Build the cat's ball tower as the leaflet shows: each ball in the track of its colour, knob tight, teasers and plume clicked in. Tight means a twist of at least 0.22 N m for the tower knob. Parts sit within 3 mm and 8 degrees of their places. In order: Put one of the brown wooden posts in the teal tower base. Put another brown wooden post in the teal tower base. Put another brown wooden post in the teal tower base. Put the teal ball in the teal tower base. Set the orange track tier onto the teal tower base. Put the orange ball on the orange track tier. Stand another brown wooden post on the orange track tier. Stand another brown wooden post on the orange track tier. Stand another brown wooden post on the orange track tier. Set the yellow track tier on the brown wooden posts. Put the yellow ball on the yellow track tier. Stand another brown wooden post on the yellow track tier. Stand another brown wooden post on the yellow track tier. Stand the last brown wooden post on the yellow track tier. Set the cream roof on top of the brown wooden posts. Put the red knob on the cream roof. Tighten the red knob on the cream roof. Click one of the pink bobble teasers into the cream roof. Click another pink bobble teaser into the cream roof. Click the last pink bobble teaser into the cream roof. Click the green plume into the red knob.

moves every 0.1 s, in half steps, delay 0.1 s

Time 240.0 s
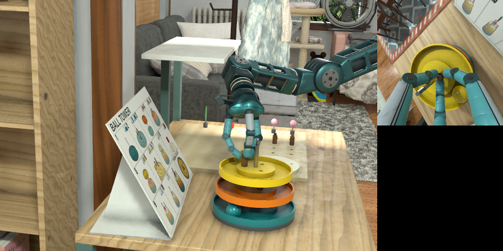C515 R537606572503590456483544588014t500486652i514508652m486508652e595566632

Rt500498500
Rt500497500
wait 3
R500492500t500497500i502501500m498501500
R500484500t500496500i503502500m497502500
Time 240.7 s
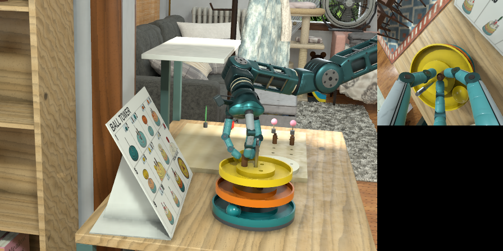C515 R537606572503590456483544588019t500482652i516509652m485509652e595566632

R500472500t500497500
R500468500
R500476500
R500490500
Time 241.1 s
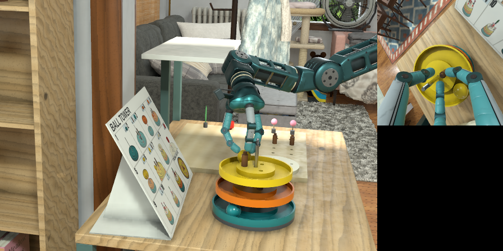C515 R537601572503590456483543588026t500479652i518511652m482510652e594566632

hold
hold
R500498500
R500490500e498488499
R500478500e498476499
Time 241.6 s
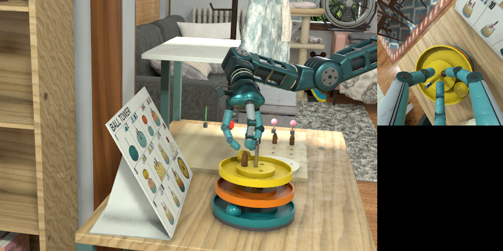C515 R537600571503590456483544588026t500479652i519511652m482511652e594565632

R500472500e500470500
R502478501e500480500
hold
R500500500501500498500
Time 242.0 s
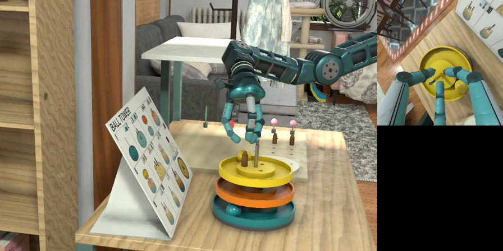C515 R537595571503590456482544588026t500479652i519511652m482511652e594560632

hold
hold
hold
R503504520501504498500
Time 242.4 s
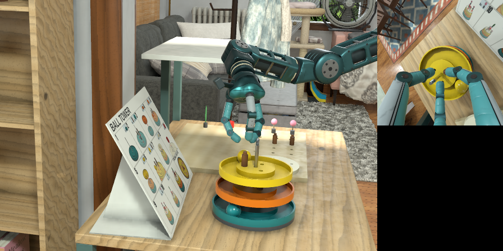C515 R537595571504590457483543588026t500479652i519511652m482511652e594560632

R503510540503508495500
R505518566505512491500
R506520582507514490500
R512524597508518489500
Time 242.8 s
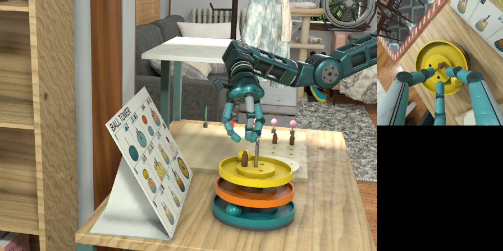C515 R537597579504591458489542590026t500479653i519511652m482511652e595565635

R516524602510520490500
R520526606510524490500
R520524606509524491500
R522524607509526491500
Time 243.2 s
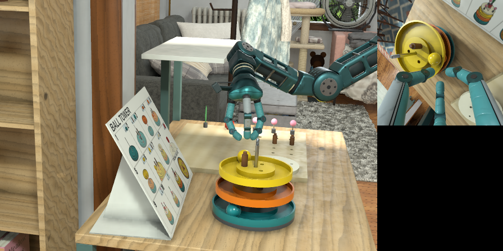C515 R540602599505593463505537593026t500479653i519511652m482511652e600576646

R525522606511526492500t500499500m499500500
R528522605511526492500
R529522606510526494500
R530522605510528494500
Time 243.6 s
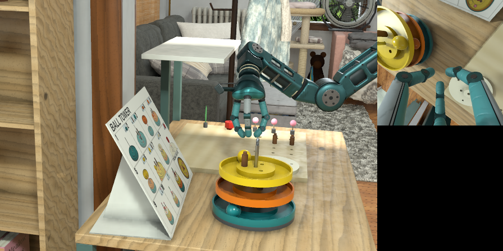C515 R545606622503595469524530592027t500478652i519511652m481511653e607586656

R533520604510528494500i501500500
R533520604511530492500
R535520605513530493500
R536518603512530495500
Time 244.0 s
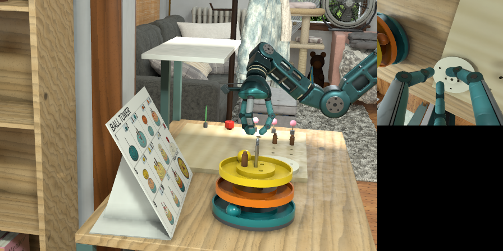C515 R551611644501597474543522587027t500478653i519511652m481511653e614593665

R537518601511530497500t500499500m499501500
R538518602511530497500i501500500
R540518603512532495500
R541518601512532495500
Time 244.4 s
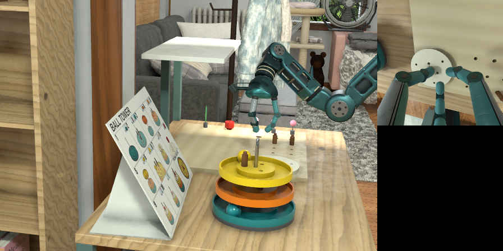C515 R559615665499598482562515577029t500477653i519511652m480511653e622597672

R539518600512532495500
R542520600512532495500
R543522598511534497500
R543524593513534498500
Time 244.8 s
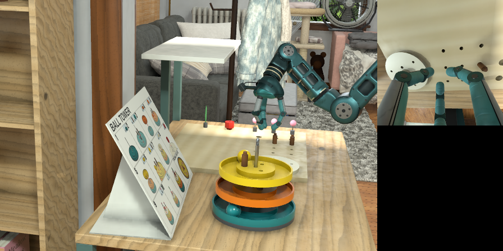C515 R567619687499599489579507561029t500477653i520512653m480512653e629600678

R540526587513530498500
R536526573511526497500
R531528557508522498500
R521524541505518498500
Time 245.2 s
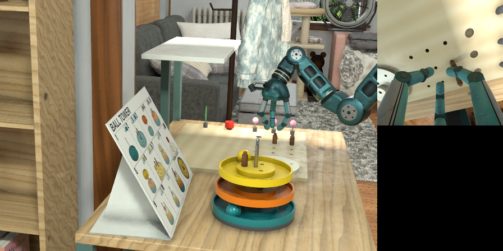C515 R575624705499600497590502543029t500477653i520512653m480512653e636603681

R514520525504512497500
R507510513
R503502504503502499500
R500500500
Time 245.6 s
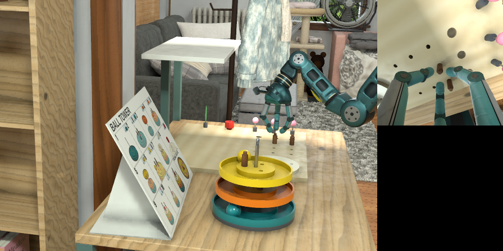C515 R579628711500600500594500534029t500477653i520512653m480512653e639604681

hold
hold
hold
R498510499
R496520498
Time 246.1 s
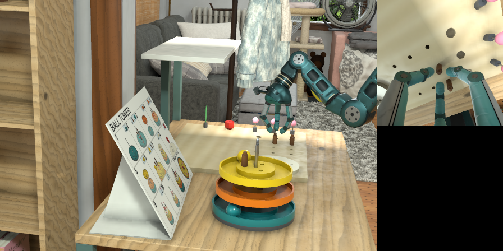C515 R579628711500600500594499534029t500477653i520512653m480512653e639604681

R496524498
R498522499t500503500i497499500m503498500
R500518500499500502500t500505500i496497500m505497500
R501514498t500505500
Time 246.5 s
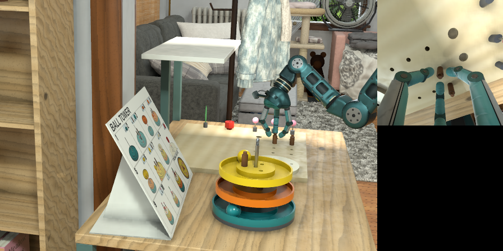C515 R578632711500600500594499534029t500477653i520511653m480511653e640605680

R500506500t500505500i495497500m505497500
Rt500505500i495497500m505497500
Rt500505500i495497500m505497500
Rt500505500i495497500m505497500
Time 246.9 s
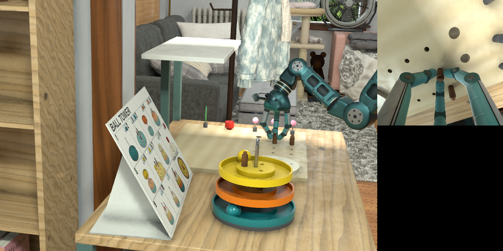C515 R578634711500600500594500534016t500484653i514508653m486508653e641605679

Rt500502499i497498498m503498498
Rt500505497i493496495m508496495
Rt500508495i489494493m512493493
Rt500509495i489493493m512493493
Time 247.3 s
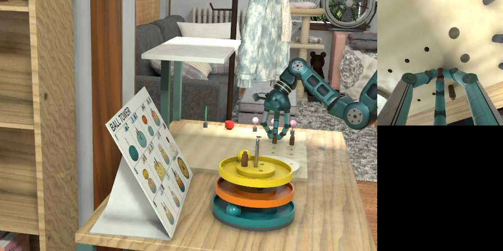C515 R578634711500600500594500534012t500486653i513507653m488507653e641605679

Rt500508496i489494494m511494494
R500492500
R500484500
R500472500
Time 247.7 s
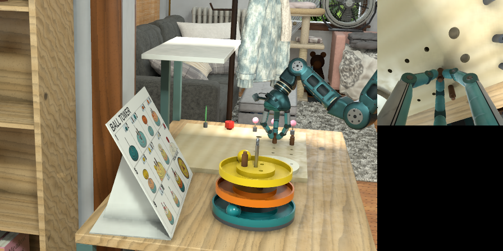C515 R578633711500600500594500534011t500486652i512507652m488507652e641605679

R497466496500498500500
R490462476501490498500
R478462452499480497500
R467464426496470498500
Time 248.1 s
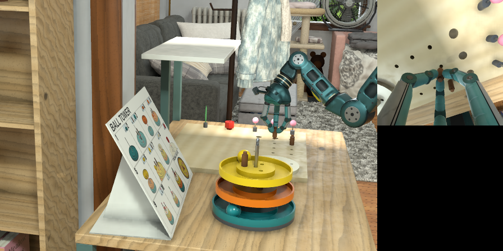C515 R578627709500600500593500537011t500486652i512507652m488507652e638604681

R462468410496466498500
R459472399496464498500
R461476395496464498500
R462480393495464497500
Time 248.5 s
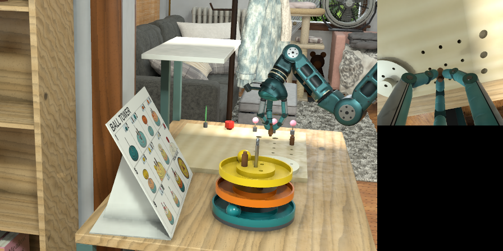C515 R570620692501600499582499557011t500486652i512507652m488507652e631601677

R463480392496466498500
R464482393496466498500
R465482391496466500500
R468480390496466500500
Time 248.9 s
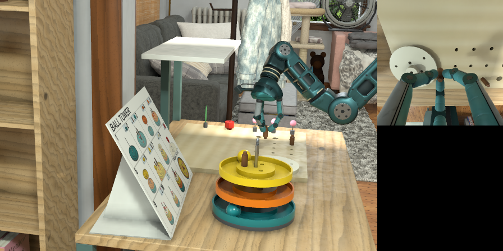C515 R563616669504600498566499575011t500486652i512507652m488507652e623598669

R470480391498466499500
R472480392498466499500
R474478391498466499500
R477476390497466501500
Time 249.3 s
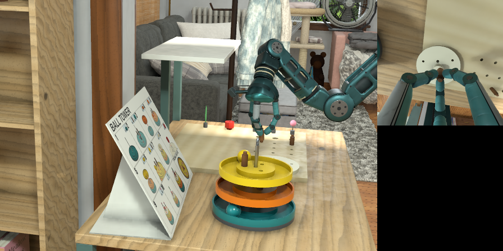C515 R557612647506600497545500589011t500486652i512507652m488507652e615593660

R478476388497466501500
R480476389499466502500
R482476389499466502500
R484476390499466502500
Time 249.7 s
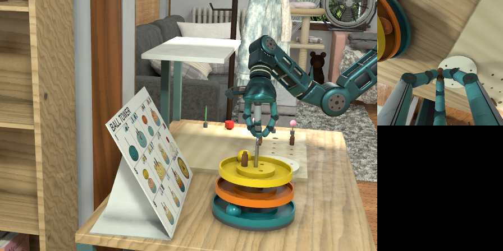C515 R552607624506600498522500598011t500486652i512507652m488507652e607586648

R487476389499466502500
R489476392498466504500
R490478395498468504500
R493482399497468505500
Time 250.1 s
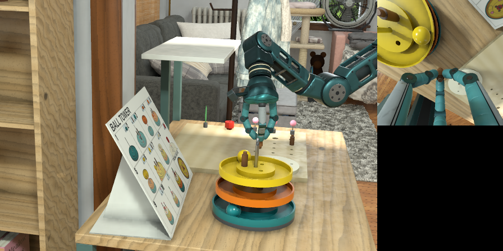C515 R550603601505600500498500600011t500486652i512507652m488507652e602576635

R495486407499468506500
R497494421499472506500
R497500437500476504500
R500508457498482504500
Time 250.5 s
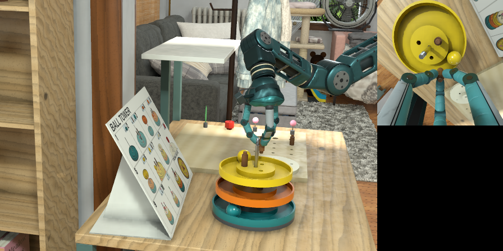C515 R548600582502600500476500597011t500486652i512507652m488507652e599565624

R501510473499488502500
R501508489499494502500
R499502497
hold
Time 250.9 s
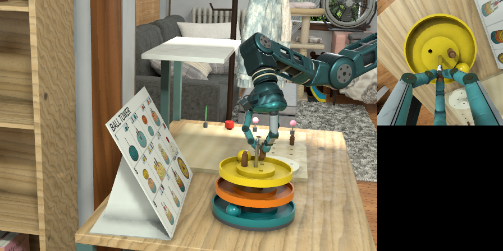C515 R548602575501600500466500594011t500486652i512507652m488507652e599561620

hold
R498506499501500498500
R498510499
R498510499
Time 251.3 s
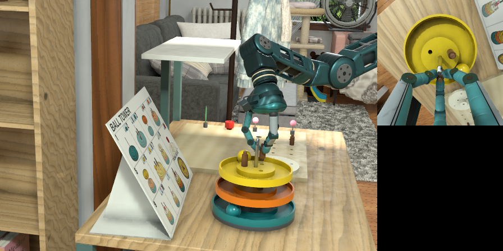C515 R548602575501600500466500594011t500486652i512507652m488507652e599561620

R500508500
hold
hold
hold
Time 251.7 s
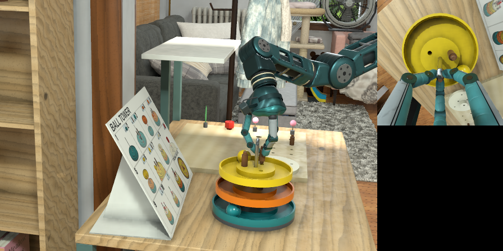C515 R548604575501600500466500594011t500486652i512507652m488507652e599561620

R500504500500498500500
R500508500m512494493
R500510500
R500510500
R500508500
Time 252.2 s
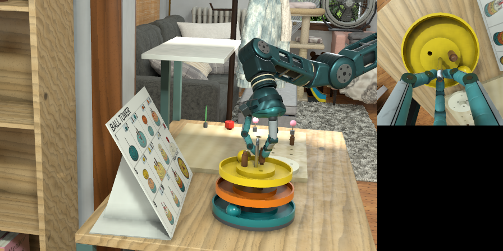C515 R548605575501600500465500594011t500486652i512507652m488507652e599561620

R500506500
R500504500
hold
hold
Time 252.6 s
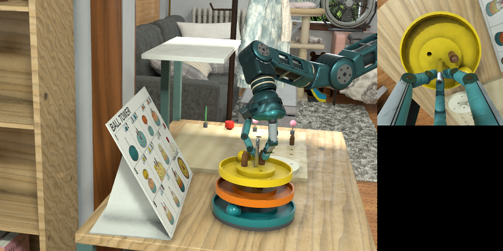C515 R548606575501600500465500594011t500486652i512507652m488507652e599561620

Rt500504498i495497497m506497497
Rt500501500i499500500m501500500
Rt500499500i501500500m499500500
Rt500498500i501501500m499501500
Rt500498500i502501500m498501500
Rt500498500i502501500
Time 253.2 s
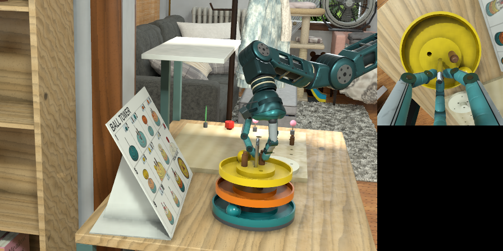C515 R548606575501600500465500594014t500485652i514508652m487508653e599561620

hold
Rt500499500m498501500
Rt500499500
Rt500499500
Rt500499500
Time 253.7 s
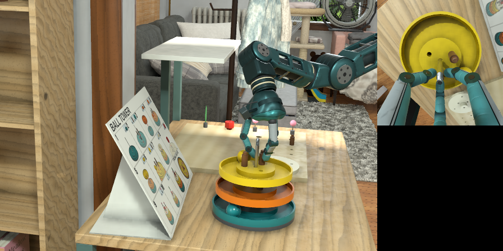C515 R548607575501600500465500594019t500482652i516509653m484509653e599561620

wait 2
R500492500t500497500i503502500m498501500
R500484500
R500472500m498501500
R501466503500502500500
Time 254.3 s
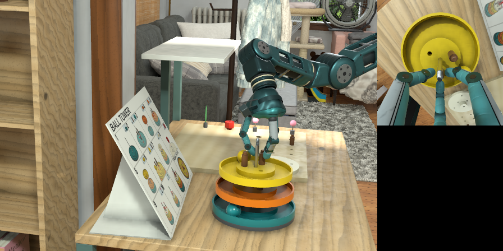C515 R548605575501600500465500594024t500479652i518510652m483510653e599561620

R503468515501508503500
R504478534502514505500
R508494561504522509500
R511506581506528510500
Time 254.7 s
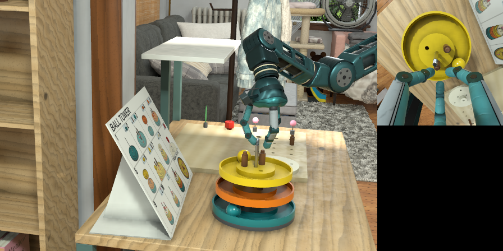C515 R549599579498600501472498596026t500479652i519511653m482510653e600563621

R515520599506532510500
R518530607508532511500
R520536611507532513500
R523536610507532513500t500499500m499500500
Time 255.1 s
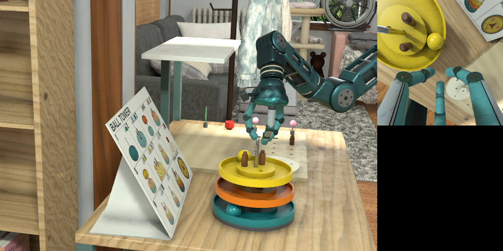C515 R551603600491599506494493600026t500479652i519511653m482510653e606580631

R526534609507532513500
R528534608508530511500
R530532609508528511500
R533528608508528511500i501501500
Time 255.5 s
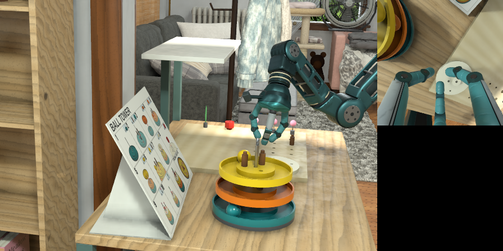C515 R557610623484598513517490598027t500478652i519511653m481511653e616594642

R536526607509528509500m499500500
R538524607510528507500
R541522606510528507500
R543518607512526507500t500499500
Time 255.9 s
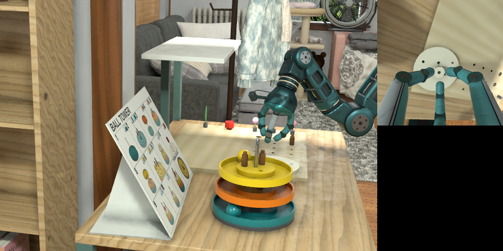C515 R564615645480596522537487592028t500478652i520511653m481511653e628603651

R544516605513526505500
R546514604513526505500
R546514604512526504500
R549514603513526505500
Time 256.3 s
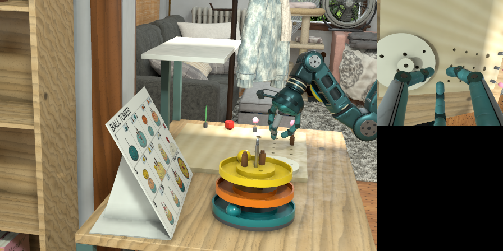C515 R573619668481593533554482582029t500477652i520511653m481511653e639608658

R550514602514526503500
R552516602514526503500
R549518599512526502500
R549520592512526504500
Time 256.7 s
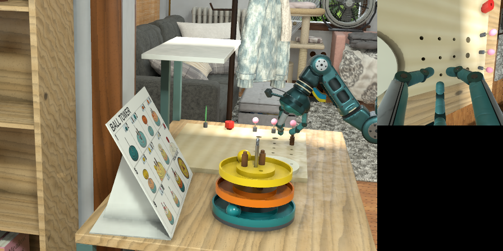C515 R584622689486589544569477569029t500477652i520511653m481511653e649611662

R543522577512522504500
R537522563511518501500
R527520544507512499500
R516516529504508500500
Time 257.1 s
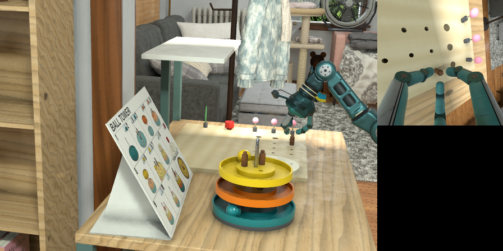C515 R592626705491585551578474556029t500477652i520511653m481511653e657613662

R508510515
hold
hold
hold
R498510499501502498500
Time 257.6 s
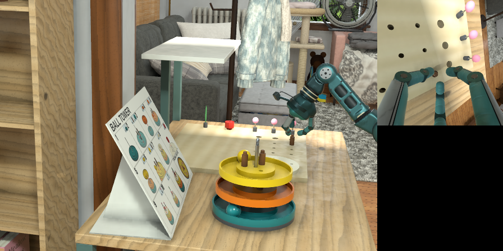C515 R594628708492585552580474554029t500477652i520511653m481511653e659613662

R496522498
R497526496
R499522497t500503500i497498500m503498500
R500518500t500505500i495497500m505497500
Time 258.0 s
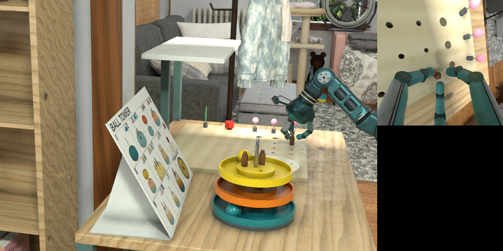C515 R593632707494585553580473553029t500477652i520511653m481511653e660613661

R502512501t500505500
R500506500t500505500i495497500m505497500
R500502500t500505500i495497500m505497500
Rt500505500i495497500m505497500
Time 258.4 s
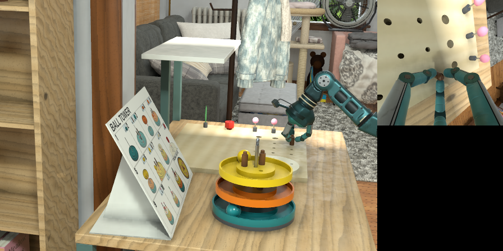C515 R593634707494585553580473553016t500483652i514508653m486508653e662613660

Rt500503500i499499499
Rt500503498i495497497m505497497
Rt500506496i491495494m510495494
R499496502t500509495i488493493m512493492
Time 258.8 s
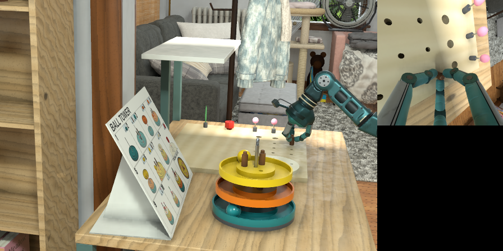C515 R593634707494585553580473553013t500485653i513507653m488507654e662613660

R500490500
R500482500t500508496
R500478500
R500482500
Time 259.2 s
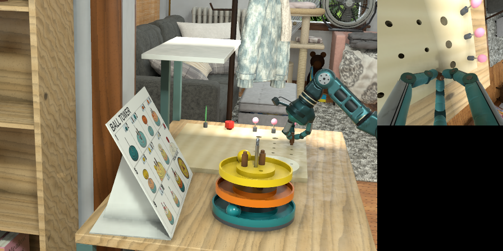C515 R593631707494585553580473553011t500485652i512507652m488507653e661613660

hold
hold
hold
R500488500
R497476496
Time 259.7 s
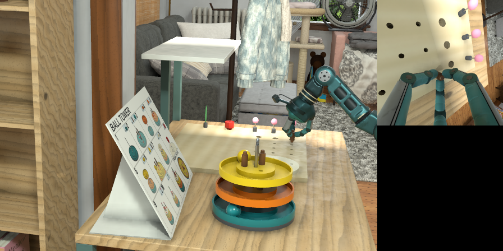C515 R593630707494585553580473553011t500486652i512507652m488507653e660613661

R488468476502494501500
R479468450502486501500
R472468426500480500500
R465468409500476500500
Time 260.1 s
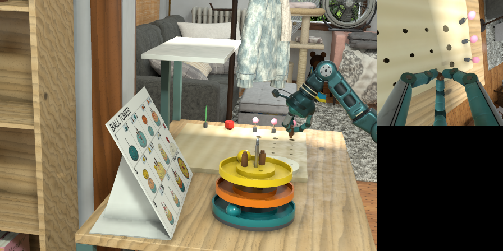C515 R590623701490584553577473558011t500486652i512507652m488507653e657613661

R462472401498472499500
R463476396497472501500
R463480396497472501500
R463480394497472501500
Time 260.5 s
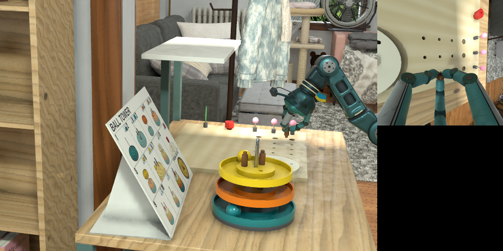C515 R583618680480584550564473572011t500486652i512507652m488507653e652612658

R466482394497472501500
R467482392497474501500
R469482393496474498500
R469482393496474498500
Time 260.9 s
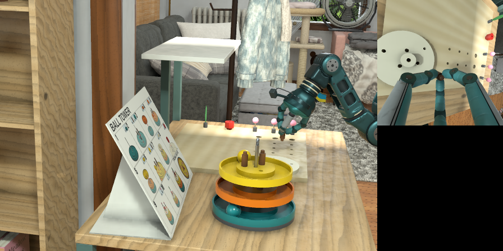C515 R576614657471585544549474583011t500486652i512507652m488507653e645610653

R472482392497472501500
R472480392497474501500
R473478393498474499500
R474478391498474499500
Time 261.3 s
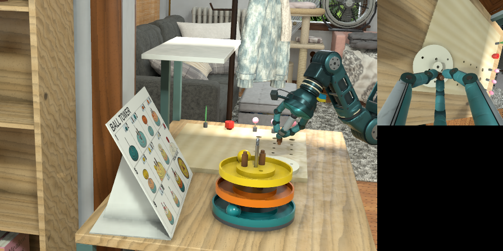C515 R569610635463585537533475591011t500486652i512507652m488507653e638607645

R476478392498474499500
R476478392500474500500
R479476391500474500500i490493495
R479476391500474500500
